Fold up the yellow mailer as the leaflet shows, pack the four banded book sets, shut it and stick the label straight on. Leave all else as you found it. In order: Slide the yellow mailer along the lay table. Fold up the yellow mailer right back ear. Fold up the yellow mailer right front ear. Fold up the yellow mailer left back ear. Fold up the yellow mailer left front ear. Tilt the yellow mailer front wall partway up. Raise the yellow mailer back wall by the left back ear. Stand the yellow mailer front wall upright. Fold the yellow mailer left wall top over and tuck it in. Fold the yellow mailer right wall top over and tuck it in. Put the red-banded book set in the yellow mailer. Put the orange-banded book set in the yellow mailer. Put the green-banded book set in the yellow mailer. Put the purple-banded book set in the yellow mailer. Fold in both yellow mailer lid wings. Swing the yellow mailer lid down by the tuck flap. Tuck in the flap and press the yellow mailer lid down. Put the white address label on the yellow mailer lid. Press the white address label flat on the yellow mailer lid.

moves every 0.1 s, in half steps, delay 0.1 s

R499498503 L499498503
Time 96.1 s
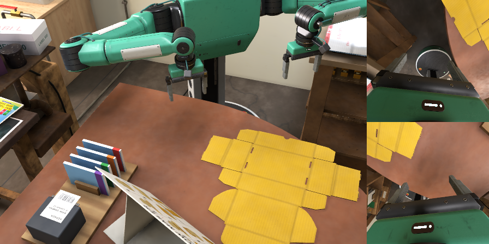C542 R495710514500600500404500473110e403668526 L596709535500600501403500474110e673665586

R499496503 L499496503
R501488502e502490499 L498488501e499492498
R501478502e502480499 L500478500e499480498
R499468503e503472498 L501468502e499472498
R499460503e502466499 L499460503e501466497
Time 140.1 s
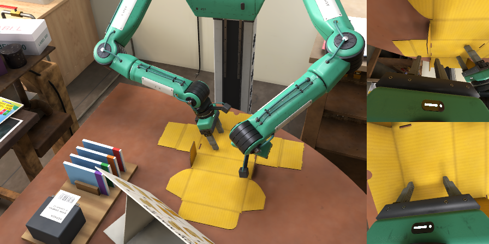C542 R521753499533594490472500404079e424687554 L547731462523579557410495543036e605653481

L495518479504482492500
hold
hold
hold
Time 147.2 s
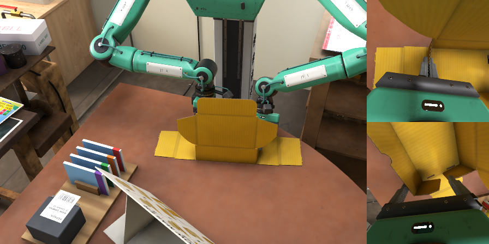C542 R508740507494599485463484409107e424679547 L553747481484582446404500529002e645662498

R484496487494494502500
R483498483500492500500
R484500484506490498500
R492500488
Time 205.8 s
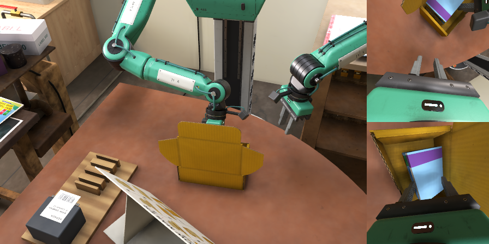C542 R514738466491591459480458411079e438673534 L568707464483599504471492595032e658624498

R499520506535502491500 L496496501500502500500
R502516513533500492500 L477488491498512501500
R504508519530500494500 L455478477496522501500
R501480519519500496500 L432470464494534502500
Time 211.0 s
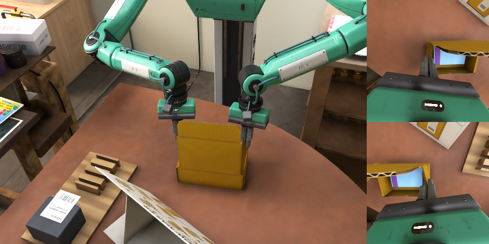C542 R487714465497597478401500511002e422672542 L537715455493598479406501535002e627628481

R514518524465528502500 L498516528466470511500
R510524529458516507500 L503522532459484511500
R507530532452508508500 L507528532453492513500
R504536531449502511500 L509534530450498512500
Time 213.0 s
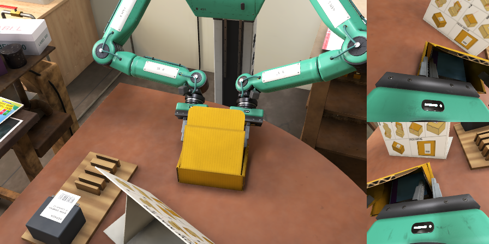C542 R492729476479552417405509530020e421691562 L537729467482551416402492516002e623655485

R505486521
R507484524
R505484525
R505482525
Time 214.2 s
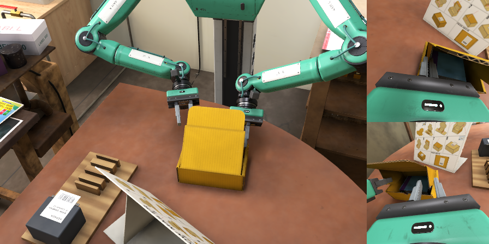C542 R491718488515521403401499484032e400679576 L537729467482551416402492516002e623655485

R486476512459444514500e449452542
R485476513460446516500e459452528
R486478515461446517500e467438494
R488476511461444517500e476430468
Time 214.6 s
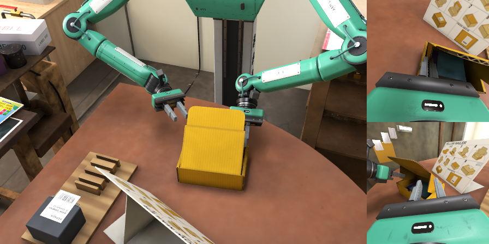C542 R488714490547499412413482454032e393672582 L537729467482551416402492516002e623655485

R488476508460444516500e487432453
R496474505460444516500
R504474499460444516500
R512478489460442516500
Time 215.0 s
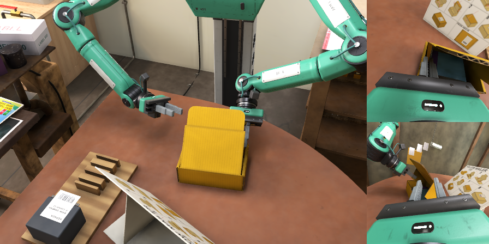C542 R486709491579485441441455433032e389657573 L537729467482551416402492516002e623655485

R519486485460442516500
R522488482460444516500
R525490483463448513500e568464397
R528490488477468509500e554472424
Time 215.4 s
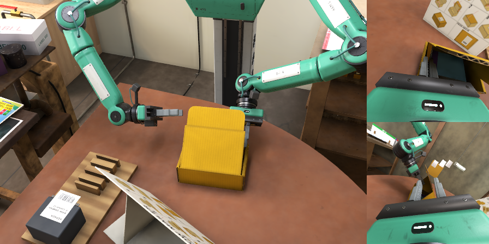C542 R489707488597484483477430432032e397649555 L537729467482551416402492516002e623655485

R533492495
R534494501
R533494502500500500468
R523496501
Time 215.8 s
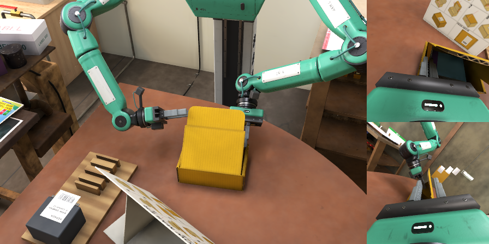C542 R496705486599486494485425436032e405645544 L537729467482551416402492516002e623655485

hold
hold
hold
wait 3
L501500502503500501518
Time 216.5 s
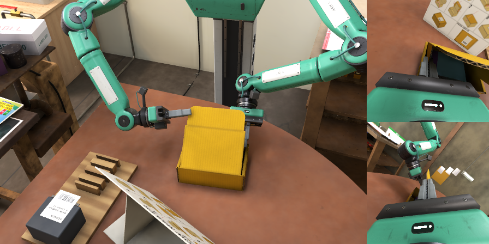C542 R498705486599486494485425436002e406646544 L537729467482551416402492516002e623655485

hold
hold
R501500502500500500500
L504486519
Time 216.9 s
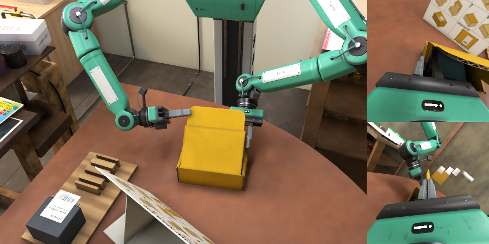C542 R498705486599486494485425436002e406646544 L537730467482552416402491516020e623655485

L512466553
L535462558e526492506
L569474530e561476514
R501502504492500503500 L575476517503510493500e589466526
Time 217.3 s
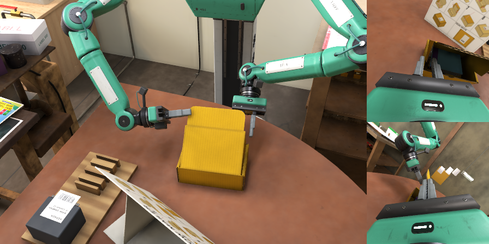C542 R498705486599486494485424436002e406646544 L542724476482552417402491516020e626654486

R503506508477500506500 L549466529510530479500e589452526
R502512511462500509500 L521454541517544469500e575442524
R502518513447500512500 L508448543519550465500e564434522
R501524512438500516500 L494448531518550466500e539420507
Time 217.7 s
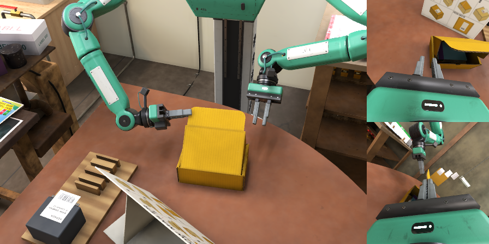C542 R498707488599489496489413453002e405647544 L552716482473563427408505538020e644645491

R501526509432500518500 L476450514518550466500e502410489
R501528504431500516500 L456458496518550466540e469402473
R498528501431500516500e503500498 L447468483519548465540e447404469
R498528497431500516500e504494492 L443478474519548465540e440428466
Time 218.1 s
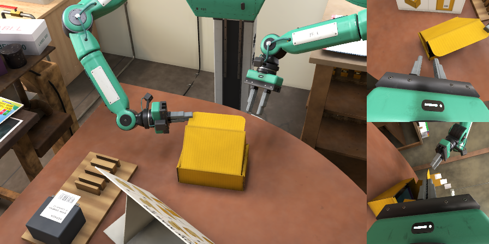C542 R498713489600500499500400500002e405649546 L546706483467579448432518571041e646626490

R498528494431502516500e504492492 L440488473519550465540e428438469
R499526491431502516500e506490491 L440500476518550466500e408436466
R496524488432502518500e505494494 L442510476518550466500e402456470
R495522486434502517500e504496495 L444520478518550466500e405486471
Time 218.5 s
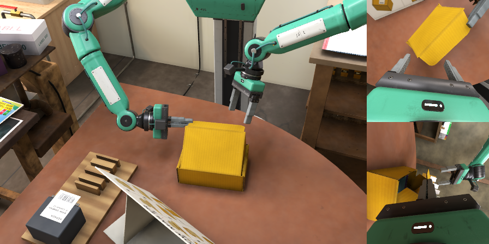C542 R498719488599510496510413549002e406647544 L533705477474592471468521592092e631611483

R496518483435500515500e502500496 L446526481518550466500e399500473
R496514483446500513500e502502499 L448530480518550466500
R496510488458502510500e502500499 L448532480518550466500
R497504492471502508500e504496495 L458534488515538473500
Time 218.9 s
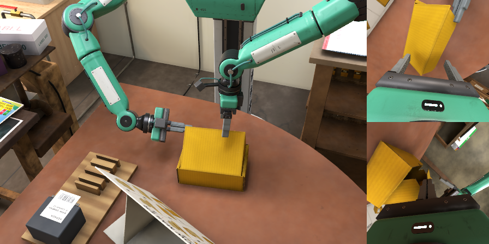C542 R497723484598517491518443580002e406647544 L521711472492599490508510599092e609609478

L481538496507518485500
R500498500 L498542501
L504544502
L503536505498500501485
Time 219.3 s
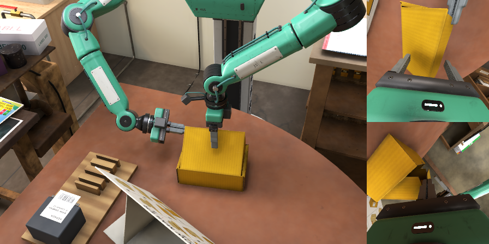C542 R497724483598518489519451585002e406646543 L517720471501600496522504598092e596614476

L501516502
hold
hold
hold
hold
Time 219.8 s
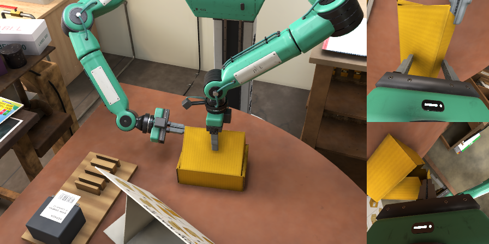C542 R497724483598518489519451585002e406646543 L517724471500600496522504598077e595618476

R501498502498500501510
hold
hold
L503500501
R483496504
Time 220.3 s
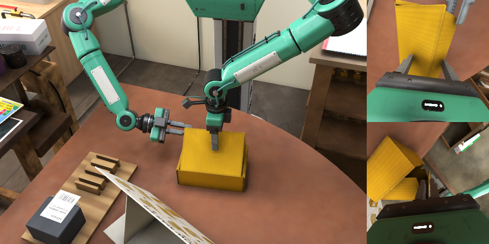C542 R497723483598519488519451585012e406646543 L517724471500600496522504598077e595618476

R452490508
R447488507
R472492505
hold
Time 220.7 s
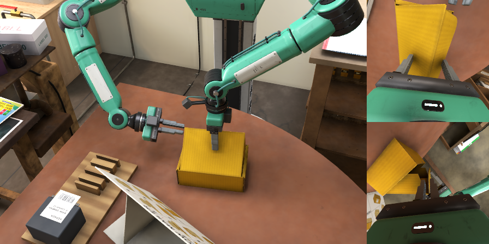C542 R489722484598519488520451585012e403644546 L517724471500600496522504598077e595618476

hold
hold
R501498502
R495488503 L501502494496500501492
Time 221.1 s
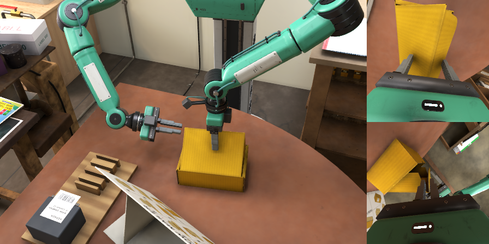C542 R488722484598519488519451585012e402643546 L517724471500600496522504598077e595618476

R483472504 L500504486488498504500
R470454506 L498506482479496505484
R457440505 L498508487476498504500
R444442497504510495500 L498510497479500505482e502516499
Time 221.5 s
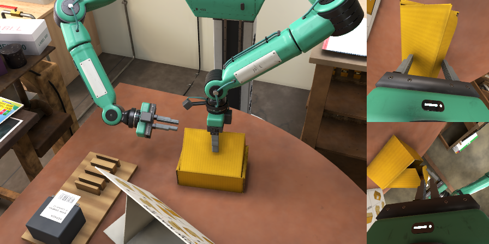C542 R483715485598519488520451585012e398636550 L516725468498599486520514597077e594617476

R434458482511526488500 L502512499479500505500e509526499
R428478469518540480500 L503514505481500504500e502528499
R427494461520550476500 L503514505482500502500e502530499
R427502453522554475518 L502514506485500503500e502528499
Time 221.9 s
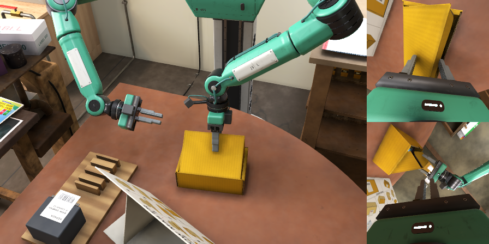C542 R471708481595512473529443577012e392635558 L516727468495596473519528594060e595621476

R429508454523554474500 L502516506488500504500
R429504454523556474500 L503512508
R428504455525556476500 L503510508504500499500
R429504457525554476500 L505512514512500496517
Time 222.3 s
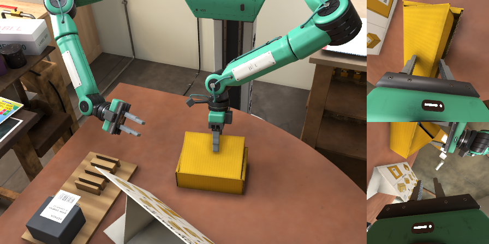C542 R455709471579503438543425551030e387643569 L516729469493593464518536591060e596625476

R431504456522554475500 L506514523518500498500
R432504454522556475500 L506516523522500497515
R429504454523556477500 L506516520527500493500
R431504456523554477500e506532515 L506516515530500494500
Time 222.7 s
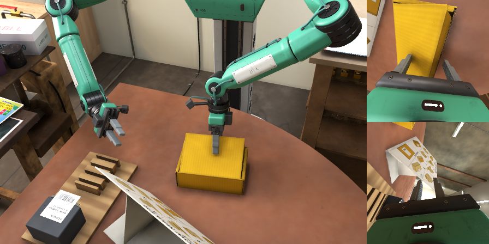C542 R439710461549504413541411518030e385649578 L517732472495597475519526595084e596626476

R434504458523552477500e509528506 L504514512528500495500
R439502457521550478500e512528496 L503514508524500496497
R441502460520548479500 L503512505518500495500
R440504459521550478500 L502510503514500495500
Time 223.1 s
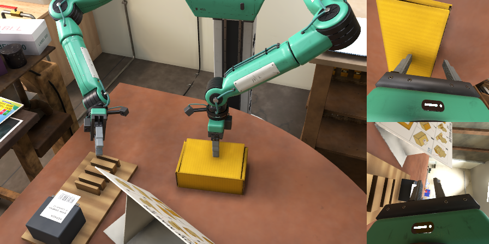C542 R423711451514515402526404489030e386655580 L517735474499600493520507598081e596628476

R438508455523552477500 L502508503509500499500
R437516454523554477500 L502502503
R445532453523552477500 L502482503
R461546454521548478500e549498413 L504460502502498499460
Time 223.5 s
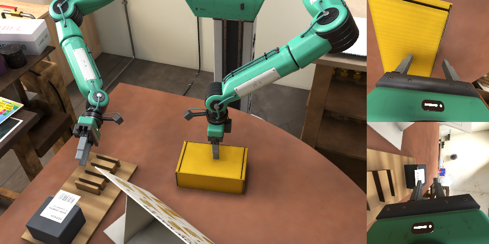C542 R409714442481531407501405469030e389652570 L517736474501600499520500598081e596630476

R478544464514530488500 L509438499501486502460e519462499
R489534476505512497500 L520430494503470505460e540462499
R496518491 L539438483506454508480e564470505
L556456476508442509500e582482509
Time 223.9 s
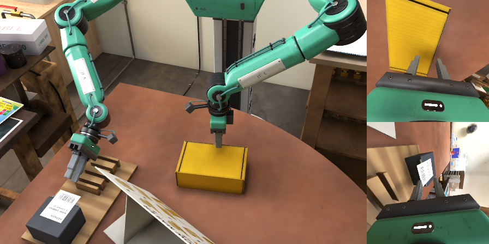C542 R403723434465543417484409461030e397653558 L519725473499600501509499600037e601623476

L566468469508438509500e587492513
R501498502 L572478467507438510500e586496519
L572482467507438510500e580496520
L569484470508440509500e580500525
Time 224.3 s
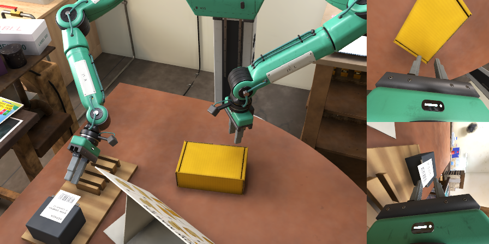C542 R403724433465542417484409461030e398654557 L532718467491600504465493593036e619620479

L557482473506450508500e561498521
L542492483503466505500
L520492491502482503500
L506498498
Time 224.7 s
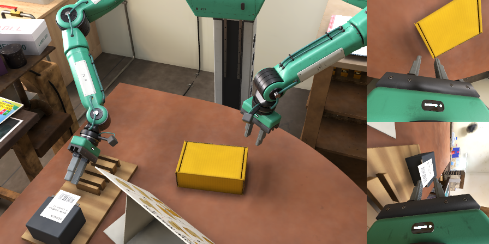C542 R403724433465542417484409461030e398654557 L544715461484599504434486574036e634619483

hold
R501498502
hold
hold
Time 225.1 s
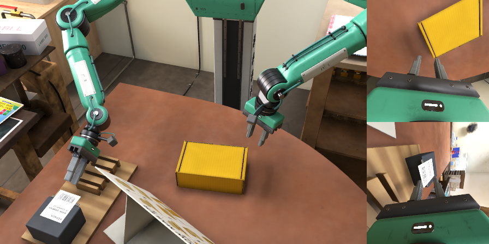C542 R403724433465542417484409461030e398654557 L545715460483599504432485572036e635619484

R501496502
R501496502 L502498503
hold
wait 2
R501520497
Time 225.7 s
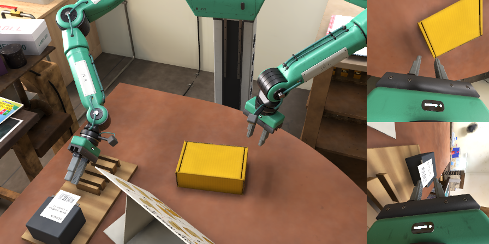C542 R403724433465542417484409461030e398654557 L545715460483599504433485572036e635619484

R498540489
R494538480
R488522472
R486508466
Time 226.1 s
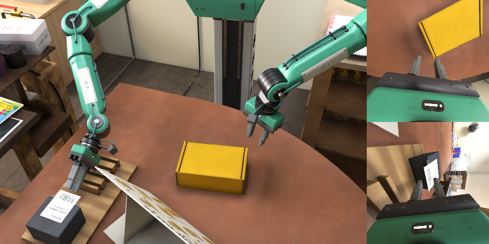C542 R402731430465543417484409461030e401658554 L545715460483599504433485572036e635619484

R486500466500500500488
R491492480
R497490495500500500483
R499494506
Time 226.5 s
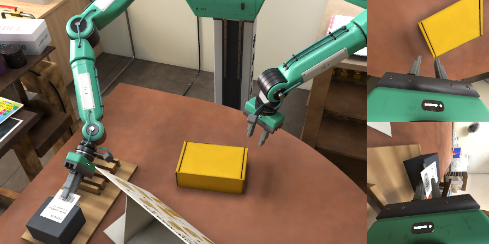C542 R400731424465543417484410461010e406660550 L545715460483599504433485572036e635619484

R503500508
hold
hold
R501498502498500501490
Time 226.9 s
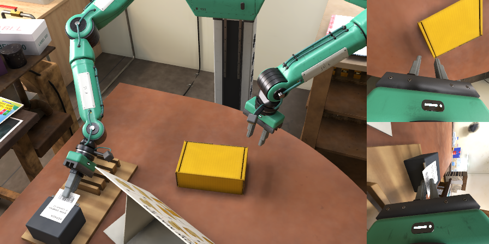C542 R400731424465543417484410461010e406660550 L545715460483599504433485572036e635619484

hold
R502504506
R501496504
R501486502
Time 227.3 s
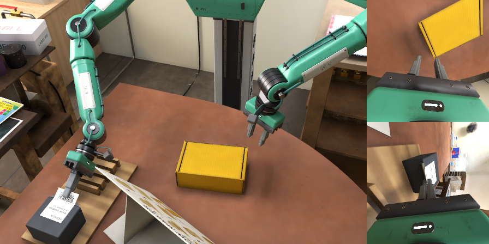C542 R400730424465541416484409462000e406660550 L545715460483599504433485572036e635619484

R500472500
R498464497e495474489
R497464492
R495462489
